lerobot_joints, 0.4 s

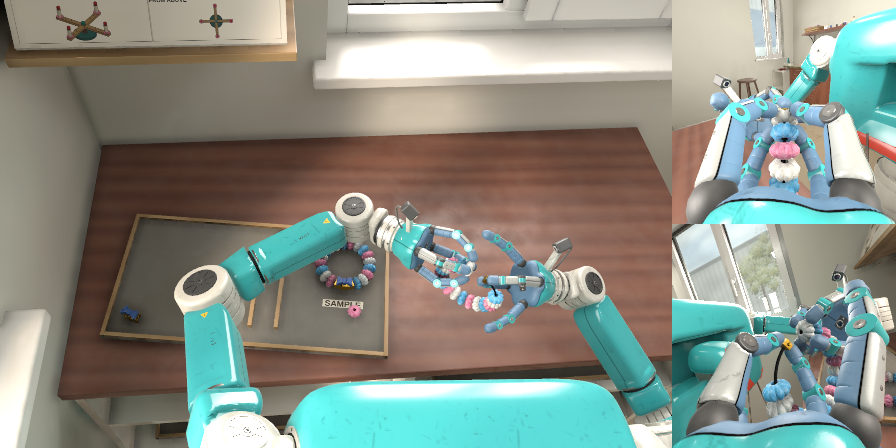R joints 18 33 -17 115 144 -58 78, 343 -104 224, -16 89 42, 38 45 -81, 6, tips 0 -9 123, 76 0 122, 0 10 123, -76 0 122. L joints 65 29 -57 87 -19 60 -133, 366 -69 231, -56 -82 13, -56 49 67, 22, tips 0 18 123, 18 0 122, 0 -18 123, -18 0 122. Torso joints 368. Base. Camera -138 196 1080, 57 -5 -82, -3 -100 4
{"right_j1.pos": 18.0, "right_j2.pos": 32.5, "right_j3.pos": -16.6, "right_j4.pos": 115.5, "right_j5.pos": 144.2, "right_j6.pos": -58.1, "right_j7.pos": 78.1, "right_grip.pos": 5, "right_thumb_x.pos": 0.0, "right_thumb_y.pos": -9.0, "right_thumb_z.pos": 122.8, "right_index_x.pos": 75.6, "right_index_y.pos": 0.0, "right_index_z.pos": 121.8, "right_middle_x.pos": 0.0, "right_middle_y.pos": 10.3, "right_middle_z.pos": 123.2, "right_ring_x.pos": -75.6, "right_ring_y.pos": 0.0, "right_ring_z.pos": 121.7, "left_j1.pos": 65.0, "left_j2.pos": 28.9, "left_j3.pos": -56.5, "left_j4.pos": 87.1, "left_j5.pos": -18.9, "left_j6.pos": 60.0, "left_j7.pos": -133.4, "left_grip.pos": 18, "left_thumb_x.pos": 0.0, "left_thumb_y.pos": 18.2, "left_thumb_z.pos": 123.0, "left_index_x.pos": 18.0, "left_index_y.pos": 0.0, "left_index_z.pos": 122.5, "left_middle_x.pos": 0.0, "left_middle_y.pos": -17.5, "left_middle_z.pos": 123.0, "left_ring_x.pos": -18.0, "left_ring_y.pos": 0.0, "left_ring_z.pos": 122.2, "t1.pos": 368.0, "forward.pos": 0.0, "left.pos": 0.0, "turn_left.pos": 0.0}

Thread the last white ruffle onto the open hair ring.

{"right_j1.pos": 18.0, "right_j2.pos": 32.5, "right_j3.pos": -16.6, "right_j4.pos": 115.4, "right_j5.pos": 144.2, "right_j6.pos": -58.2, "right_j7.pos": 78.1, "right_grip.pos": 0, "right_thumb_x.pos": 0.0, "right_thumb_y.pos": -2.7, "right_thumb_z.pos": 119.5, "right_index_x.pos": 74.8, "right_index_y.pos": 0.0, "right_index_z.pos": 121.7, "right_middle_x.pos": 0.0, "right_middle_y.pos": 0.6, "right_middle_z.pos": 118.3, "right_ring_x.pos": -75.0, "right_ring_y.pos": 0.0, "right_ring_z.pos": 122.1, "left_j1.pos": 59.2, "left_j2.pos": 25.2, "left_j3.pos": -53.6, "left_j4.pos": 83.3, "left_j5.pos": -14.7, "left_j6.pos": 64.3, "left_j7.pos": -138.4, "left_grip.pos": 6, "left_thumb_x.pos": 0.0, "left_thumb_y.pos": 13.8, "left_thumb_z.pos": 121.4, "left_index_x.pos": 12.7, "left_index_y.pos": 0.0, "left_index_z.pos": 120.0, "left_middle_x.pos": 0.0, "left_middle_y.pos": -12.4, "left_middle_z.pos": 121.2, "left_ring_x.pos": -12.1, "left_ring_y.pos": 0.0, "left_ring_z.pos": 119.5, "t1.pos": 368.1, "forward.pos": 0.0, "left.pos": 0.0, "turn_left.pos": 0.0}
